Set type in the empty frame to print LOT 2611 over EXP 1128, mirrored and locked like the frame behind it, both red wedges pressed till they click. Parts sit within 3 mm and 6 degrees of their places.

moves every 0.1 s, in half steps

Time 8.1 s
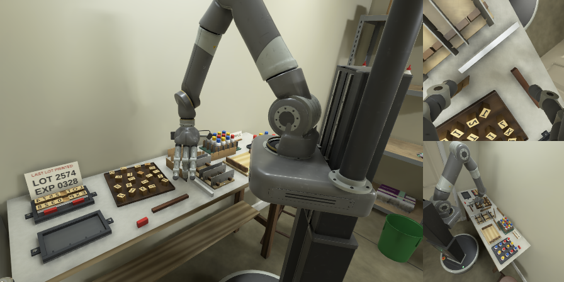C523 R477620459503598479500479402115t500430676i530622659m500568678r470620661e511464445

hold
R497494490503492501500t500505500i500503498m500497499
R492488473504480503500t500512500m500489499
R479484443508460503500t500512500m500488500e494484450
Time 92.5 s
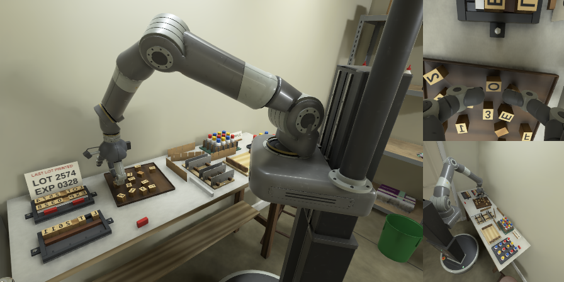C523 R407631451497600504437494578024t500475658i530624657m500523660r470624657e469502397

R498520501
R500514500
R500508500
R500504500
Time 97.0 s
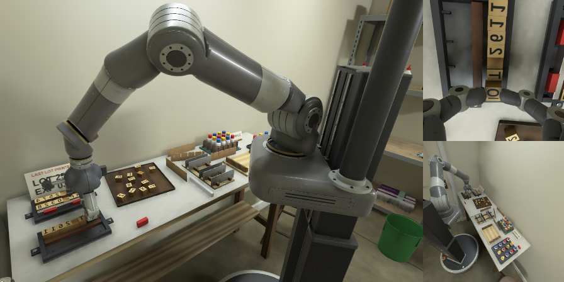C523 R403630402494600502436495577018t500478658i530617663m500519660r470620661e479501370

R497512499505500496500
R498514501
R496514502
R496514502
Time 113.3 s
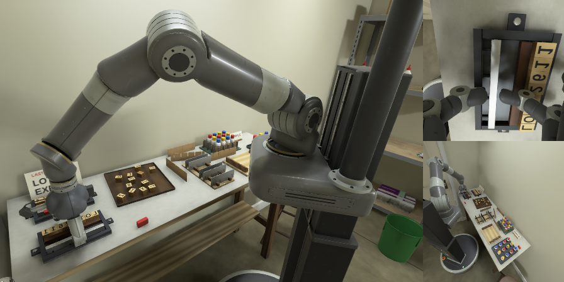C523 R404636382498600503435496576019t500478658i530612667m500520660r470610668e479502368

Rt500497500i500511491m500503500r500512491
Ri500506495r500508494
hold
Ri500505496r500502498
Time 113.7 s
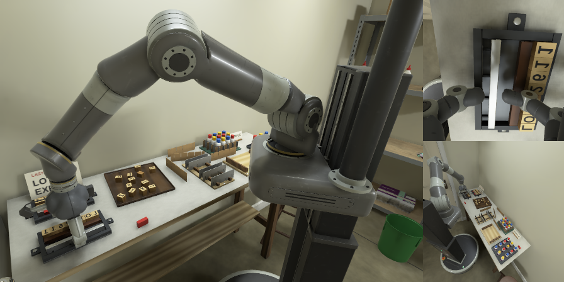C523 R404636382498600503435496576024t500475658i530621661m500523660r470623658e479502368

Ri500504496r500502498
R500498500
R501494502i500503497
R500488504500496500500i500505496
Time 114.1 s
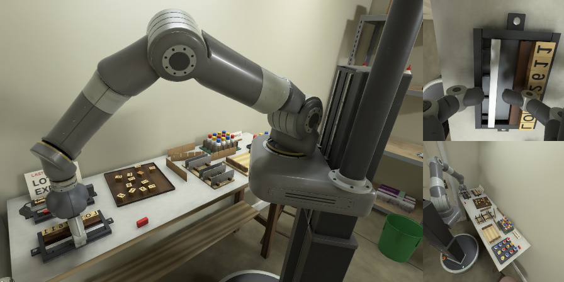C523 R404635382498600503435496576025t500475658i530621660m500523660r470622659e479502368

R501484511500490500500
R503478530500474500500i500503497
R505474548500456500500r500503497
R510472568501438502500e499458554
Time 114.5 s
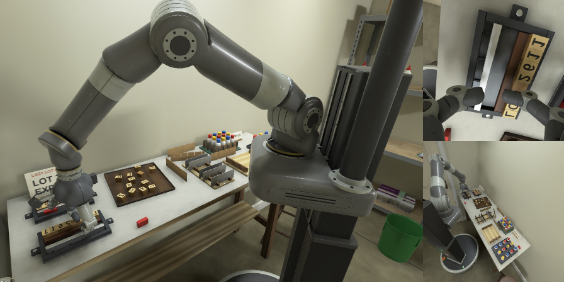C523 R404631388498600503422496562025t500475658i530625657m500523660r470622659e479497374

R510472582501426502500
R510478586501422502500
R511484588500420500500r500504496
R512490590500420500500
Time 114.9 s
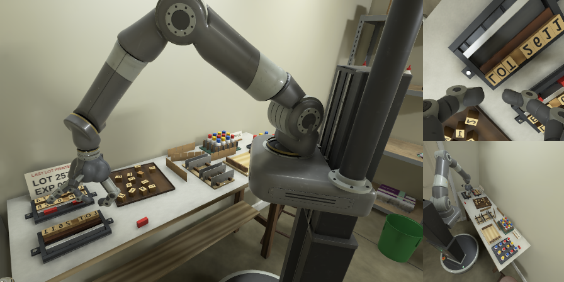C523 R407626409495600501400495500025t500475658i530625656m500523660r470622659e479487391

R511496588501420502500
R511500588499420503500
R511500588498420501500
R509498589498420501500
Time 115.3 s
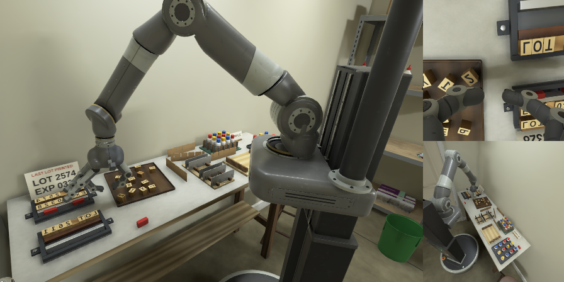C523 R410626428494600497419493442025t500475658i530625656m500523660r470622659e479484414

R508500587498420501500
R511500588498420501500
R511502588498420501500
R511506588500420500500e506522577
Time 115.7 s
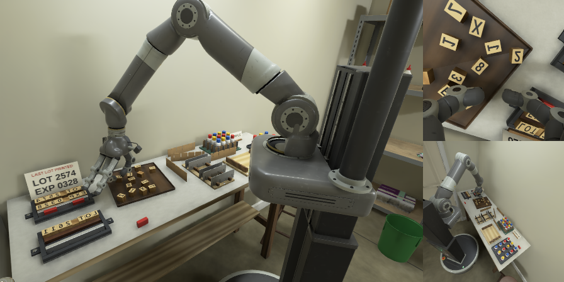C523 R412626448497600492468492406025t500475658i530625656m500523660r470622659e482485435

R509512584499422498500e505530571
R507516579497426499500e504534569
R509518573497432499500
R507514556500450500500
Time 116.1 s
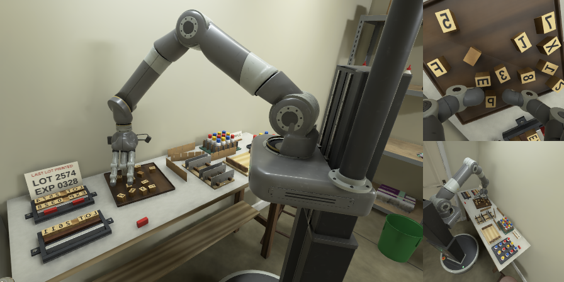C523 R414629463502600490517490402025t500475658i530625656m500523660r470622659e483492450

R505510533500468500500
R502504513500484500500
hold
hold
hold
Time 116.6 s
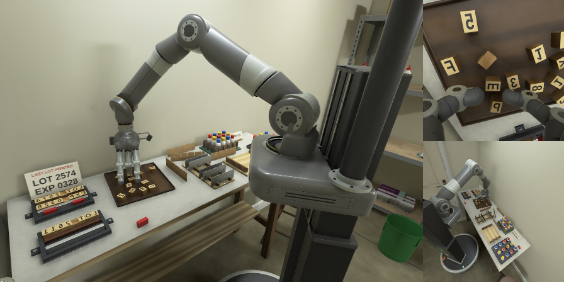C523 R415630467503599490532490406025t500475658i530625656m500523660r470622659e483495454

hold
R500506500
R500512500500502500500
R499518498
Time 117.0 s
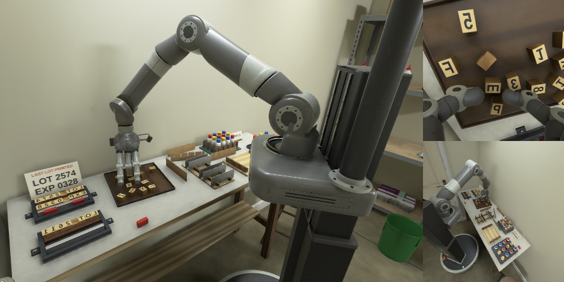C523 R415632467503599490531490405025t500475658i530625656m500523660r470622659e483496454

R499520498
R500516500
R500508500
R500504500
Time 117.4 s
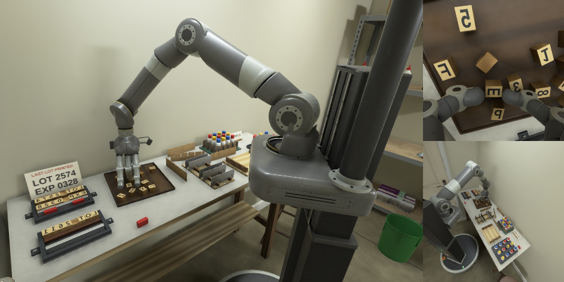C523 R415635467503599490531490405025t500475658i530625656m500523660r470622659e482498454

hold
hold
hold
Rt500505500m500495500r500503498
hold
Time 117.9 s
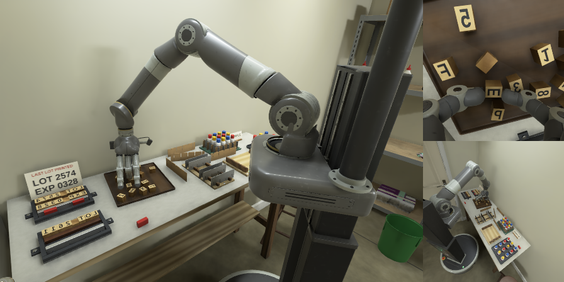C523 R415635467503600490531490405020t500477658i530625656m500520660r470623658e482498454

Rt500505500
Rt500500499i500498502m500498499r500499500
Ri500495504r500497503
R500500500500502500500t500500499i500494505m500497498r500495504
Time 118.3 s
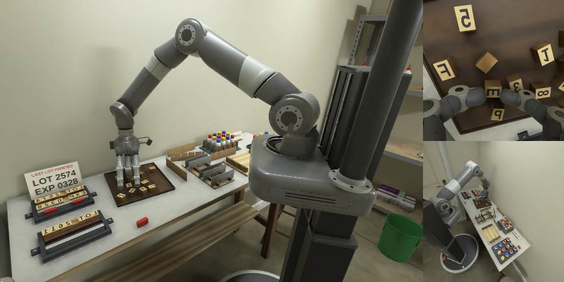C523 R415635467503600490530490405018t500478658i530622659m500519660r470623659e482498454

Ri500495504r500495504
Ri500496503r500496503
R500496500r500498502
R500488500
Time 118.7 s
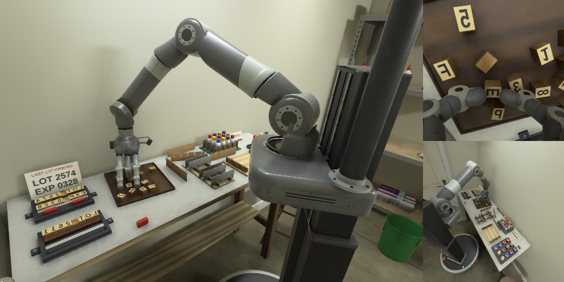C523 R415634467503600490530490405018t500477658i530617663m500519660r470618663e482498454

R500478496500498500500i500499501
R500468487
R499464465500494500500
R499466438502490499500
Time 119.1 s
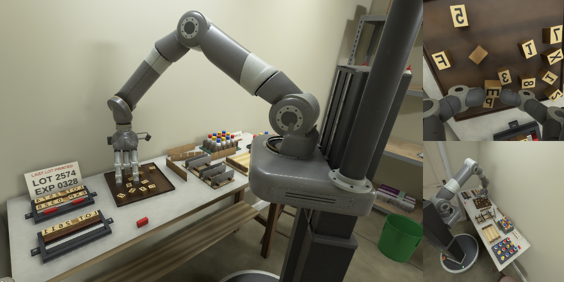C523 R415628462503600491533490406018t500477658i530617663m500519660r470617663e484493452

R497474415503486501500
R496482400503484501500
R497488393502482499500
R496494391500482500500
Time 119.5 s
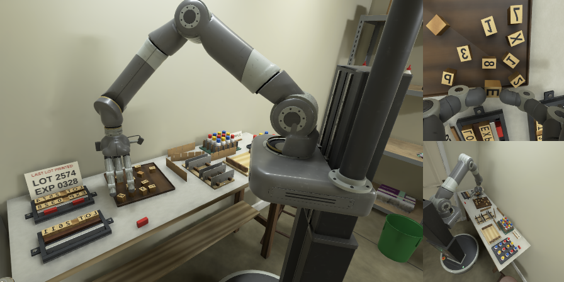C523 R414624440503600493545492411018t500477658i530617664m500519660r470617663e483487441

R497498388500482500500
R498500390500482500500
R496502391500482500500e488496442
R496506395500484500500e487500440
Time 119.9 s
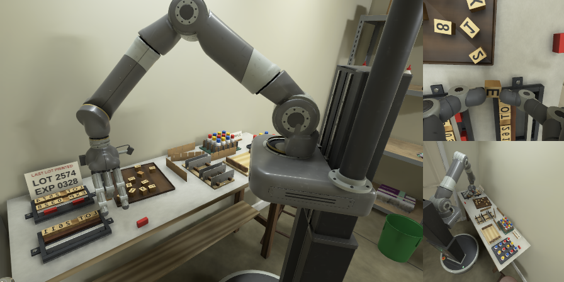C523 R413624415504600494556492418018t500477658i530617664m500519660r470617663e480486429

R498510403501484502500e487506449
R500514416501486502500e487510460
R499514434500490500500
R498510454500492500500
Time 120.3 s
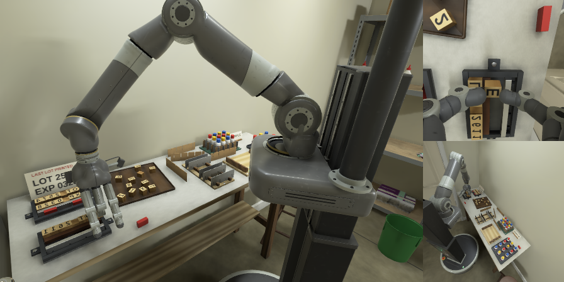C523 R412627398504600495564493423018t500477658i530617664m500519660r470617663e477488420

R500506476
R499502494
hold
hold
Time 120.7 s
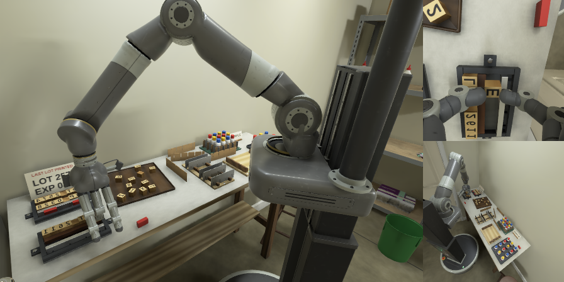C523 R412628397504600495565494424018t500477658i530617664m500519660r470617663e476488418

hold
R501500497
R503502496
R503510496505500496500
R499516498507500492500
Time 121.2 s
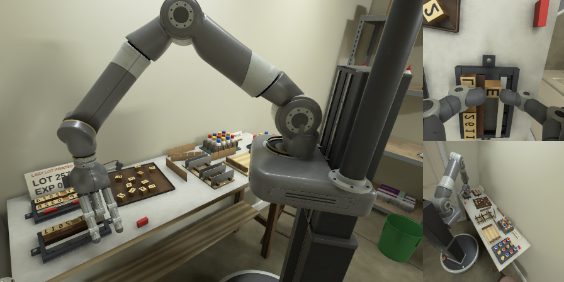C523 R413629396505600496565494424018t500477658i530617664m500519660r470617663e476489417

R496516495509500491500
R496514497509500491500
R499516498505500493500
R502518499
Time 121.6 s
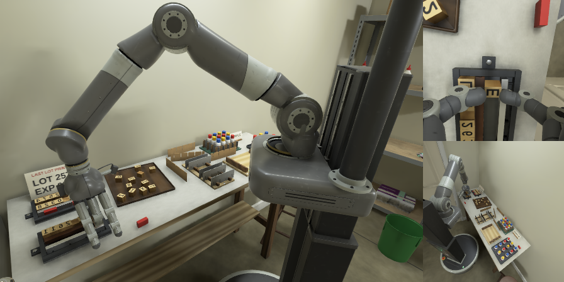C523 R412632395512599502564494424018t500477658i530617664m500519660r470617663e472494413

R503512505
R506506508
hold
hold
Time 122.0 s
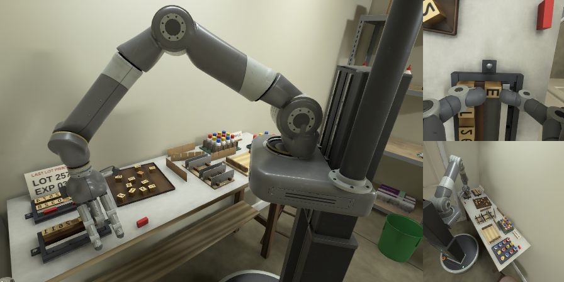C523 R413634397512599502564494424018t500477658i530617664m500519660r470617663e472495413

hold
R500500500m500499500
Rt500501500m500499500
Rt500498500m500502500
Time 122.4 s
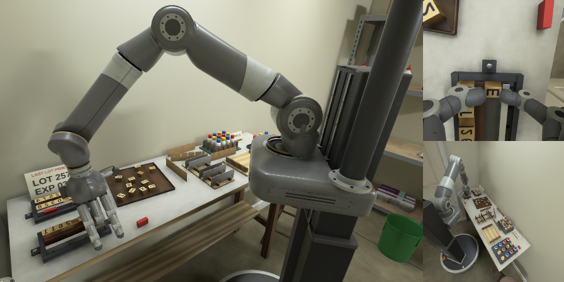C523 R413634397512599502564494424018t500478658i530617664m500519660r470617663e472495413

Rt500497500m500503500
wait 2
Rt500498500
Rt500498500
hold
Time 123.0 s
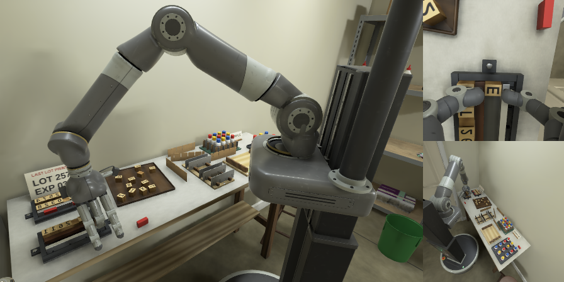C523 R413634397512599502564494424024t500474657i530617664m500522660r470617663e472495413

R500496500
R501492502500502500500
R502488504500506500500t500500501i500503498m500501500r500502498
R505484511500520500500t500501501i500505496r500505496
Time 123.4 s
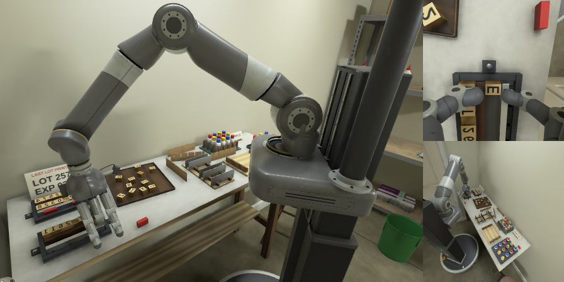C523 R413632397512599501561494421025t500474658i530619662m500522660r470618663e472494413

R510480522499540503500t500501500i500506495r500506495
R516478534499560503500t500501500r500505496
R521480543499574503500i500503497r500502498
R522486547499582503500i500502498r500502498
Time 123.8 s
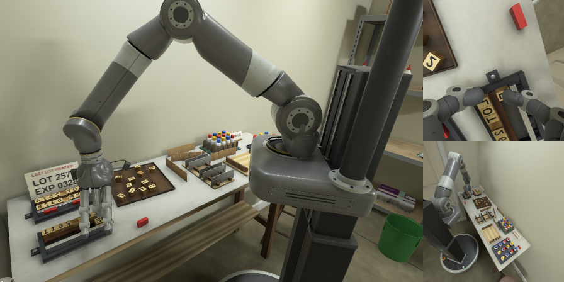C523 R416628404510599497525494403025t500475658i530623658m500522660r470623659e477488416

R522490547499584503500r500502498
R525494548499584503500r500503497
R525498548499584503500e520476499
R524498546501584502500e518478491
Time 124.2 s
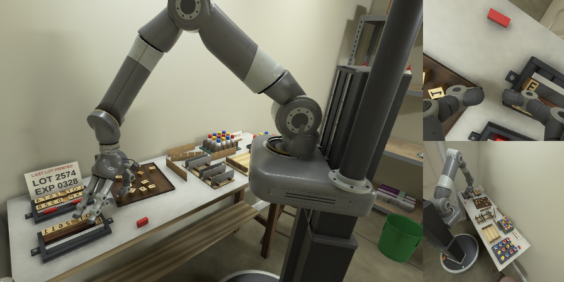C523 R422627415502600491454494412025t500475658i530624657m500523660r470622660e482481418

R523498544503584501500r500504496
R522500545503584501500
R522500545504584503500
R524500546504584503500
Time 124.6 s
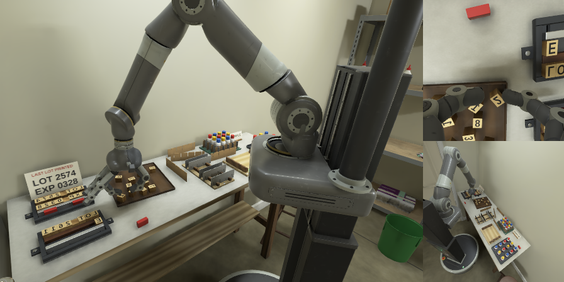C523 R427627425496600494409494458025t500475658i530624657m500523660r470622659e485477416

R525500543503584501500
R523502544502584499500
R522506545504584498500
R521510543504582498500
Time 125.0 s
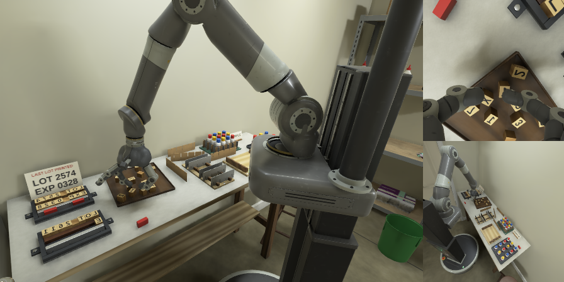C523 R432628435494600499403495522025t500475658i530624657m500523660r470622659e486476412

R519512540504578500500
R517510536504566500500e490514469
R512508525502546499500e491512476
R506504513502524499500
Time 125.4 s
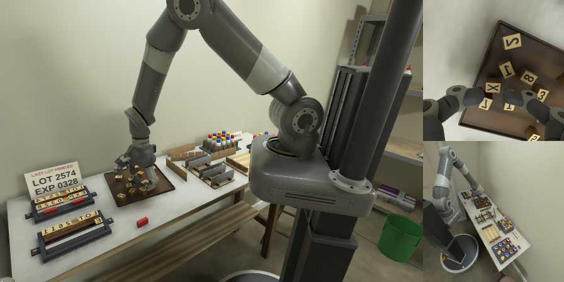C523 R435630442495600503421494561025t500475658i530624657m500523660r470622659e484479406

R503502505502508499500
hold
hold
hold
R500506500
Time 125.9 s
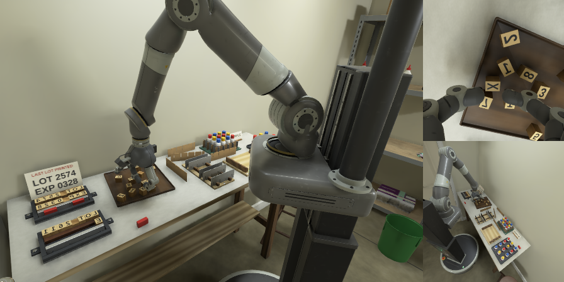C523 R436630442496600504422494563025t500475658i530624657m500523660r470622659e483479405

R500512500
R501518502
R501520502
R501516502
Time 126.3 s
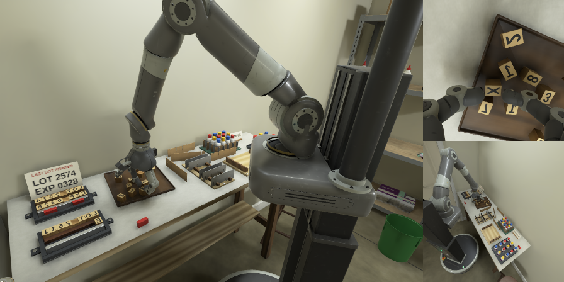C523 R436634442496600504422494562025t500475658i530624657m500523660r470622659e481481406

R500510500
hold
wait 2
Rt500505500m500495500r500503497
hold
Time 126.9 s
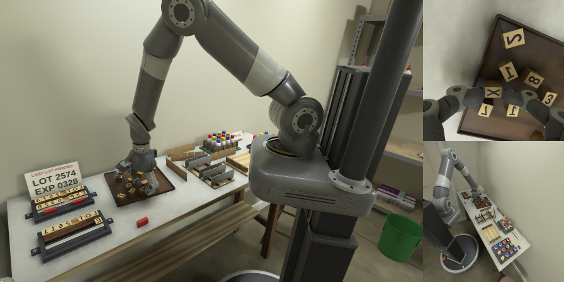C523 R436635442496600504422494563023t500476658i530624657m500522660r470622659e481482407

Rt500505500
Rt500500499i500499501m500498499r500502498
Ri500496503r500501499
Ri500495504r500500499
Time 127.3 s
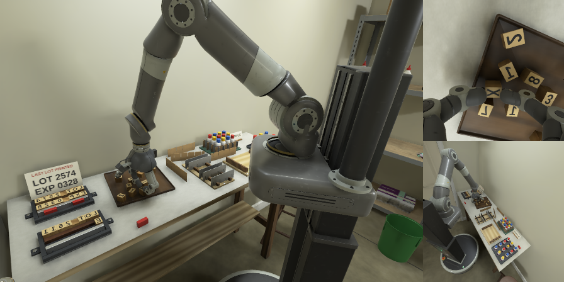C523 R436635442496600504422494563018t500478658i530623658m500519660r470620661e481482407

Rt500501500i500495504m500498499r500500499
Rr500501499
R501496502i500497503
R501490502
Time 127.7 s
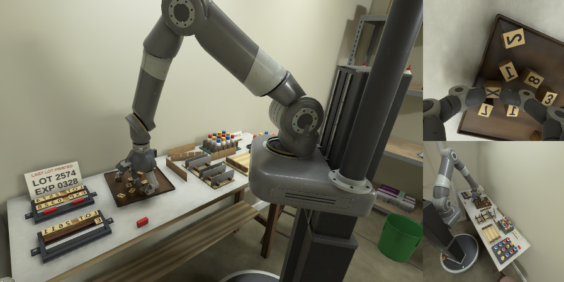C523 R436634442496600504422494563018t500478658i530618662m500519660r470616664e481482407

R498480496
R495470489
R487464473500504500500
R474466450500506500500
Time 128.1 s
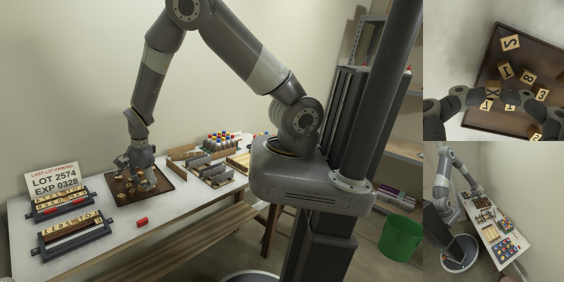C523 R434629440495600504423494564018t500478658i530617664m500519660r470616664e484479403

R462474430500508500500
R454482413500508500500
R451490408500510500500
R451496406500510500500
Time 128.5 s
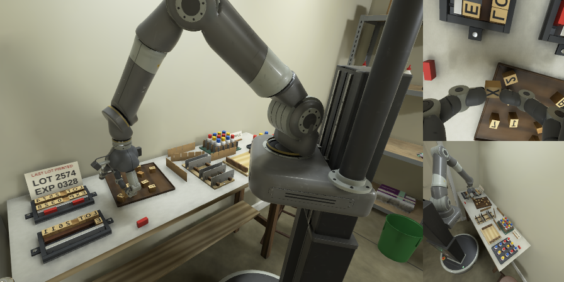C523 R425624422496600504427494569018t500478658i530617664m500519660r470616664e485480390

R451502406500510500500
R451504408500510500500
R455508415500508500500
R460512426500508500500
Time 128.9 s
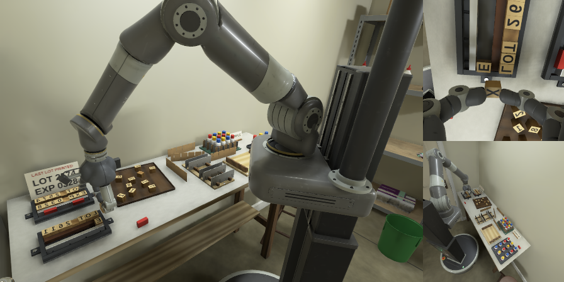C523 R414625402496600505433494574018t500478658i530617664m500519660r470616664e484488377

R468514442500506500500e494534461
R479512461e496524473
R490506480499502503500
R497502495
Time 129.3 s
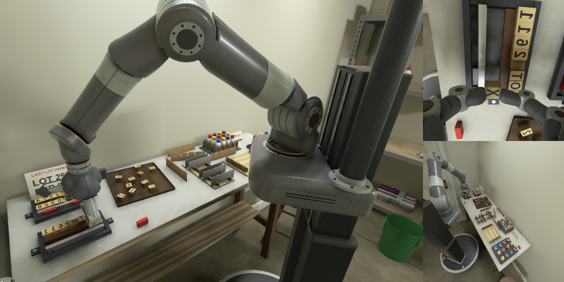C523 R409628393497600506435494576018t500478658i530617664m500519660r470616664e483493370

R500500500
hold
hold
R499508503505500496500
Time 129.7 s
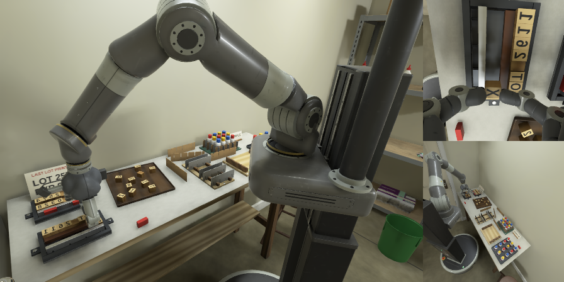C523 R409628393496600505435493576018t500478658i530617664m500519660r470616664e483493371

R499516503508500489500
R498520496508500489500
R497516495509500491500
R499516498506500495500
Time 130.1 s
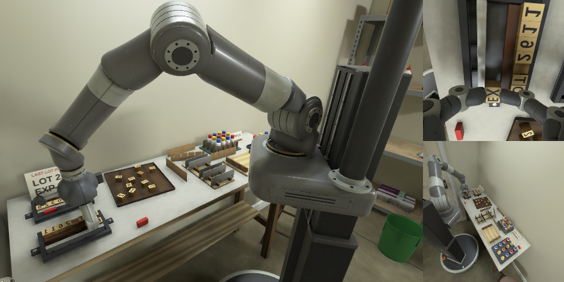C523 R408631393503599511435494576018t500478658i530617664m500519660r470617664e481500367

R502520499
R504516503
R505508506
hold
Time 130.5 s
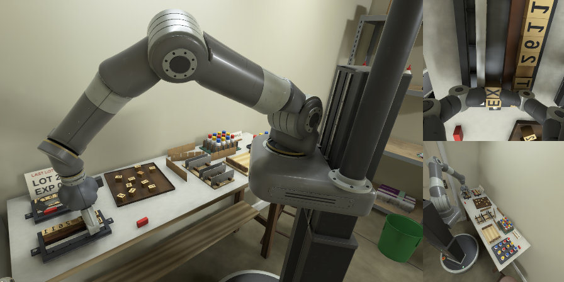C523 R409634393504599512435493576018t500478658i530617664m500519660r470617664e480502366

hold
hold
Rm500499500r500502499
Rt500499500m500499500r500501500
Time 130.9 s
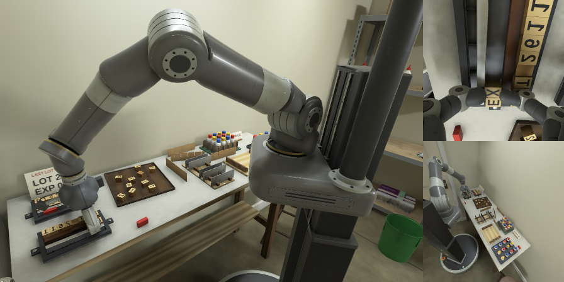C523 R409634393504599512435493576018t500478658i530617664m500519660r470617664e480502367

Rt500498500m500502500
Rt500497500m500503500
Rm500503500
Ri500503497m500503500r500503497
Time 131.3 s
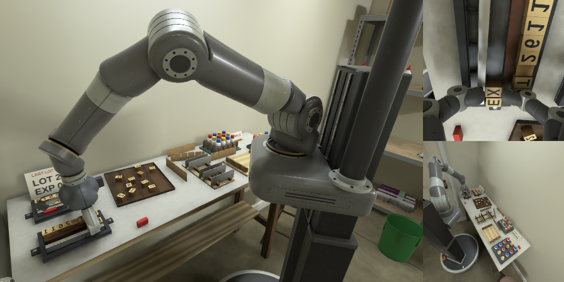C523 R409634393504599512435493576023t500475658i530617664m500521660r470617664e480502366

Ri500506495r500506495
Ri500506495r500505496
R501498502i500505496r500505496
R501496502r500505496
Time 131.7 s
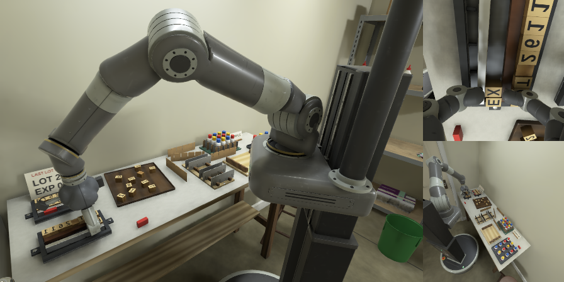C523 R409634393504599512435493576025t500475658i530623659m500523660r470621661e480502367

R499492503500502500500
R500488504500504500500r500503497
R498482519498516501500r500503497
R497476539498534501500
